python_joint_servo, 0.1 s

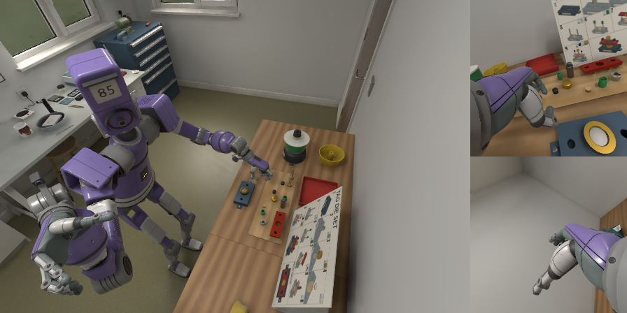R joints 82 42 23 131 22 -99 98, 410 -428 628, 97 20 16, 19 -98 8, 96, tips 15 -12 123, 21 106 124, 4 106 125, -13 107 122. L joints 35 35 -13 109 30 -64 37, 541 225 51, 17 -29 -94, -98 -16 -13, 19, tips 17 -23 106, 17 -71 108, 6 -44 74, -10 -41 66. Torso joints 468. Base. Camera 728 -493 1009, -28 63 -72, 94 34 -7
right.servo_j([1.431, 0.741, 0.399, 2.290, 0.378, -1.729, 1.705])
right.gripper.move(0.096)
right.move_thumb(0.015, -0.012, 0.123)
right.move_index(0.021, 0.106, 0.124)
right.move_middle(0.004, 0.106, 0.125)
right.move_ring(-0.013, 0.107, 0.122)
left.servo_j([0.607, 0.616, -0.219, 1.898, 0.531, -1.111, 0.646])
left.gripper.move(0.019)
left.move_thumb(0.017, -0.023, 0.106)
left.move_index(0.017, -0.071, 0.108)
left.move_middle(0.006, -0.044, 0.074)
left.move_ring(-0.010, -0.041, 0.066)
torso.move(0.468)
base.move(0.000, 0.000, 0.000)

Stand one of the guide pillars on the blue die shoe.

left.servo_j([0.596, 0.574, -0.151, 1.851, 0.492, -1.060, 0.726])
